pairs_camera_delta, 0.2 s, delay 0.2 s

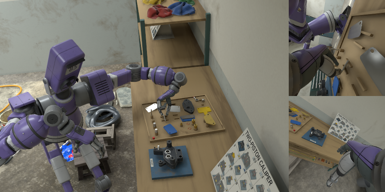R -229 229 1359, 8 83 56, 99 1 -16, 96, tips 15 -12 123, 21 106 124, 4 106 125, -13 107 122. L 116 100 1897, 5 100 -7, 100 -4 4, 5, tips 15 -32 124, 16 -61 125, 7 -44 74, -10 -40 66. Base. Camera 2014, -7 -83 -55

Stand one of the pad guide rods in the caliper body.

R: position x=+0 y=+0 z=+0 | L: position x=+1 y=+17 z=+17 rotation rx=+0.5 ry=-0.2 rz=-0.2 grip=+1 thumb thumb_x=+0 thumb_y=+0 thumb_z=+0 index index_x=+0 index_y=-1 index_z=+0 middle middle_x=+0 middle_y=+0 middle_z=+0 ring ring_x=+0 ring_y=+0 ring_z=+0 | base forward=+0 left=+0 turn_left=+0.0
